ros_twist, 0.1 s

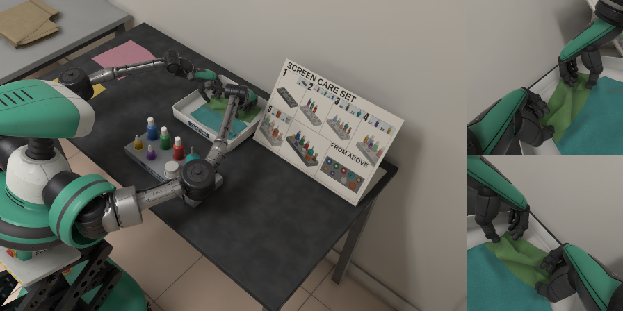R 785 -193 26, 2 10 -99, 96 29 5, 27, tips 15 26 125, 21 67 126, 4 68 126, -13 68 122, -27 71 109. L 780 -72 28, 3 -21 -98, -94 34 -10, 24, tips 15 -28 124, 21 -66 125, 4 -66 125, -13 -67 122, -27 -69 109. Base. Camera -159 -912 1124, 52 41 -75, 62 -78 1

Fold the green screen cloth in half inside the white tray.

right_twist: {linear: {x: 0.000, y: 0.002, z: -0.013}, angular: {x: 0.00, y: 0.00, z: 0.00}}
right_gripper: {position: 0.027}
right_thumb: {thumb_x: 0.000, thumb_y: 0.000, thumb_z: 0.000}
right_index: {index_x: 0.000, index_y: 0.000, index_z: 0.000}
right_middle: {middle_x: 0.000, middle_y: 0.000, middle_z: 0.000}
right_ring: {ring_x: 0.000, ring_y: 0.000, ring_z: 0.000}
right_little: {little_x: 0.000, little_y: 0.000, little_z: 0.000}
left_twist: {linear: {x: -0.001, y: 0.003, z: -0.012}, angular: {x: 0.00, y: 0.00, z: 0.00}}
left_gripper: {position: 0.024}
left_thumb: {thumb_x: 0.000, thumb_y: 0.000, thumb_z: 0.000}
left_index: {index_x: 0.000, index_y: 0.000, index_z: 0.000}
left_middle: {middle_x: 0.000, middle_y: 0.000, middle_z: 0.000}
left_ring: {ring_x: 0.000, ring_y: 0.000, ring_z: 0.000}
left_little: {little_x: 0.000, little_y: 0.000, little_z: 0.000}
cmd_vel: {linear: {x: 0.000, y: 0.000}, angular: {z: 0.00}}
